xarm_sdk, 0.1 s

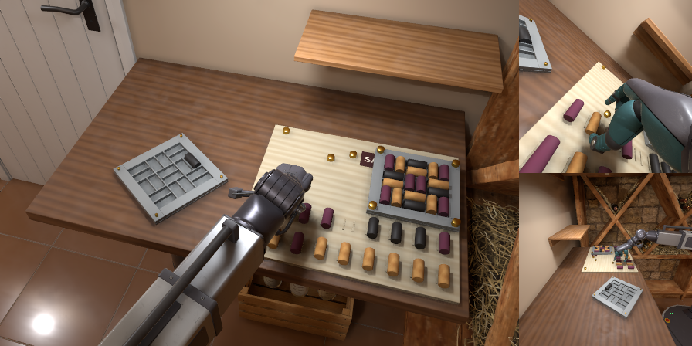R 671 -342 918, 12 -2 -99, 96 -25 13, 39, tips 15 8 122, 15 87 123, 6 36 86, -8 31 78, -18 32 70. Base. Camera 42 -300 1725, 66 1 -75, 1 -100 0
arm.set_servo_cartesian([670.7, -342.0, 917.6, 172.7, -0.5, 75.6])
arm.set_gripper_position(352)
arm.move_thumb(15.4, 8.0, 122.2)
arm.move_index(15.1, 87.2, 122.5)
arm.move_middle(6.0, 35.8, 86.0)
arm.move_ring(-8.5, 31.4, 78.1)
arm.move_little(-18.2, 32.2, 70.1)
base.move(0.0, 0.0, 0.0)

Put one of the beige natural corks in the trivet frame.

arm.set_servo_cartesian([670.1, -342.3, 916.9, 172.7, -0.5, 75.6])
arm.set_gripper_position(346)
arm.move_thumb(15.3, 7.5, 122.1)
arm.move_index(15.2, 84.2, 122.5)
arm.move_middle(5.9, 36.0, 86.2)
arm.move_ring(-8.5, 31.3, 77.6)
arm.move_little(-17.9, 32.7, 71.0)
